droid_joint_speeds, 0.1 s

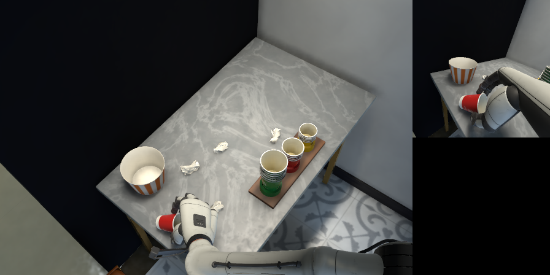R joints -29 -2 126 -83 58 123, 600 114 61, 45 9 -89, 52 -84 18, 54, tips 21 27 176, 34 101 178, 9 104 178, -14 58 87, -30 57 78. Torso joints 179. Base. Camera 179 341 1152, 42 -38 -82, -74 -66 -7

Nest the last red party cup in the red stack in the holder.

[0.00, 0.42, -0.78, 0.49, 0.67, -1.41, 0.72, 0.000, 0.000, 0.000, 0.000, 0.000, 0.000, 0.000, 0.000, 0.000, 0.000, 0.000, 0.000, 0.000, 0.000, 0.000, 0.000, 0.000, 0.000, 0.00]
